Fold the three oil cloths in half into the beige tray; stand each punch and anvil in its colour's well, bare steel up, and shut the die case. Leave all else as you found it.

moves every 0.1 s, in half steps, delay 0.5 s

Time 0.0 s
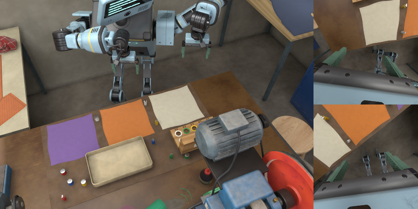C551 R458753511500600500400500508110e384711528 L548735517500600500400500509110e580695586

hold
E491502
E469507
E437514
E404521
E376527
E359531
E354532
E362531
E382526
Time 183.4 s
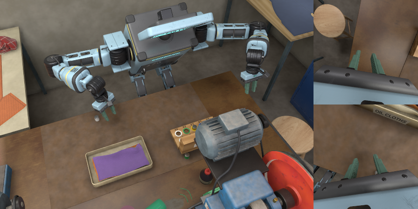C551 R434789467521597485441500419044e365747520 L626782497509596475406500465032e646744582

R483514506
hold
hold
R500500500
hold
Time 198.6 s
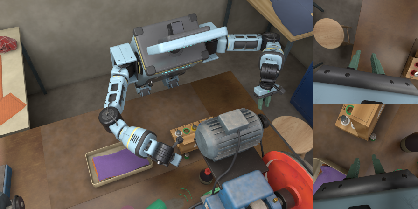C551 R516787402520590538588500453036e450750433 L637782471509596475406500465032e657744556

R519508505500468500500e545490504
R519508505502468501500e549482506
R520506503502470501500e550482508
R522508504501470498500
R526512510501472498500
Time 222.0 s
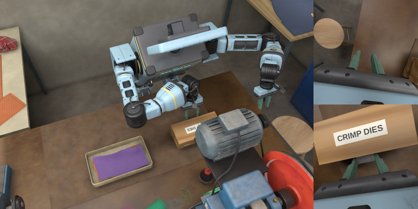C551 R543793462509597476406500466050e474744434 L637782471509596475406500465032e657744556

hold
hold
hold
R498504499500500500522
hold
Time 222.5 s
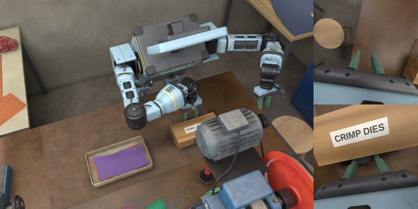C551 R543796463509597475406500466050e474746434 L637782471509596475406500465032e657744556

hold
R500500500
hold
hold
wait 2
R498482506500500500538 L500500500500500500540
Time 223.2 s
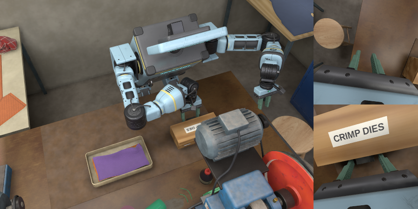C551 R543797463509596475406500466072e474747434 L637782471509596475406500465032e657744556

R493464512e500474500 L500500500500500500540
R484446513e492464499 L500500500500500500540
R472436511e481456499 L500500500500500500540
R463436503e465434502 L500500500500500500540
R454444497e452438501 L500500500500500500530
R442462484e435470497
R433480473e419496495
R427486466e409504497
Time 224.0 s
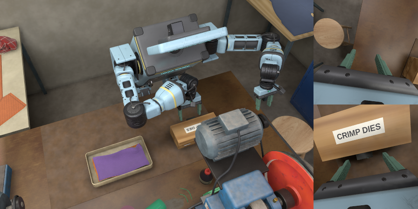C551 R541790465509597475406500466103e474742434 L637782471509596475406500465065e657744556

R427486466e411500505
R429486467
R429486469
R427488468501498503500
R427486466
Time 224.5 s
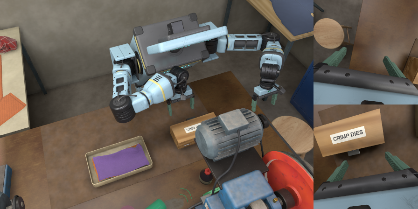C551 R525777462510596475406501466110e454732434 L637782471509596475406500465110e657744556

R429486467
R429486467500500500500
R434486471
R442488474
R455492478
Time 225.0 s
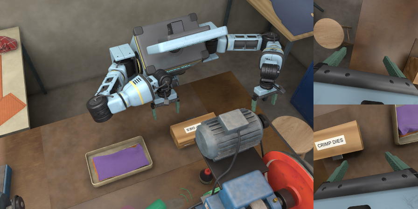C551 R506774453509597476406500465110e429734438 L637782471509596475406500465110e657744556

R467494485
R483496494
hold
hold
hold
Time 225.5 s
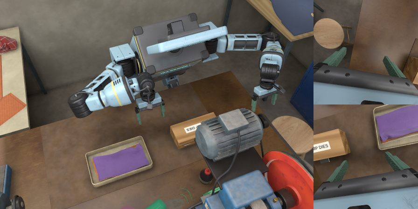C551 R488770445509597476406500465110e409737448 L637782471509596475406500465110e657744556

hold
hold
hold
hold
hold
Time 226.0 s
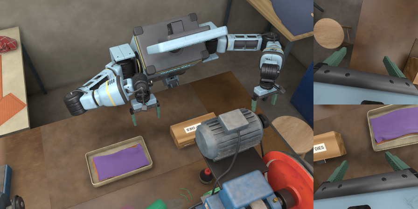C551 R485769444509597476406500465110e407737449 L637782471509596475406500465110e657744556

hold
hold
hold
hold
hold
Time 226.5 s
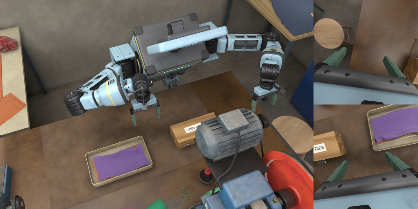C551 R485769444509597476406500465110e407737449 L637782471509596475406500465110e657743556

hold
